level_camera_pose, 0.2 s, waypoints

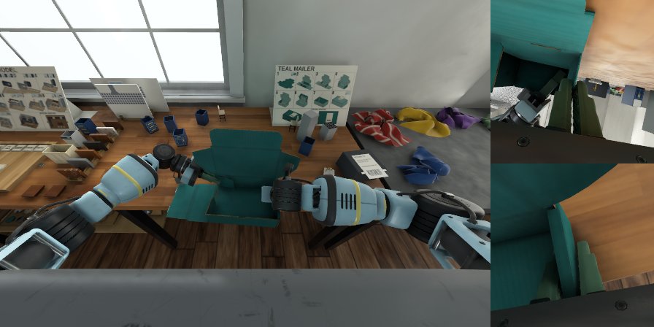R 112 537 300, 5 87 49, 100 -1 -8, 13. L -103 517 354, 88 43 -17, 19 1 98, 5. Base. Head 0 50. Camera 1360, 0 77 64, 100 0 0
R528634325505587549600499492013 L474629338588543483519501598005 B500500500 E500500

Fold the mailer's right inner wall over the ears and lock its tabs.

R528634326505585552600500491000 L474629338588544482520501598000
